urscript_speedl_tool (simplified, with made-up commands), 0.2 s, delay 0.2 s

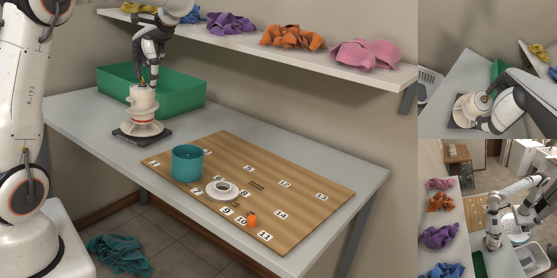R -174 352 1117, 0 100 0, -57 0 82, 46, tips 22 20 176, 23 112 178, 9 62 106, -14 57 94, -31 56 85. Base. Camera 572, 4 44 90, 100 -8 0

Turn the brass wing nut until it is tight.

speedl(in_tool([-0.022, -0.065, 0.002, 0.02, 0.00, -0.05]), a=5)
rq_move(165)
set_thumb([0.000, 0.000, 0.000])
set_index([0.000, 0.000, 0.000])
set_middle([0.000, 0.000, 0.000])
set_ring([0.000, 0.000, 0.000])
set_little([0.000, 0.000, 0.000])
set_base([0.000, 0.000, 0.00])
